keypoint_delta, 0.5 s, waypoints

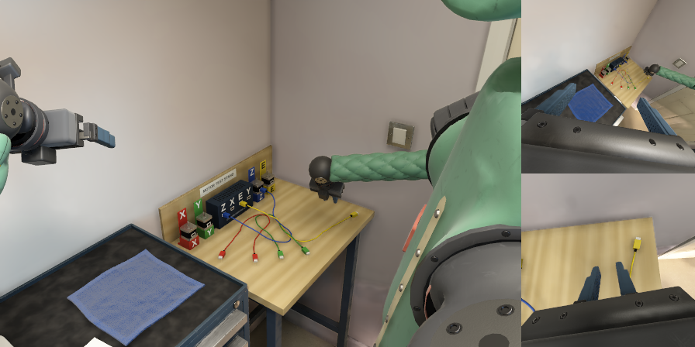R 244 797 1314, 25 83 50, 89 1 -46, 29. L -310 278 637, 8 56 82, 99 -11 -2, 110. Base. Camera 887, -1 47 88, 100 1 0

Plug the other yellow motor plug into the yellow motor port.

R553514511561488495541487469 L500500500500500500500500500 B500500500
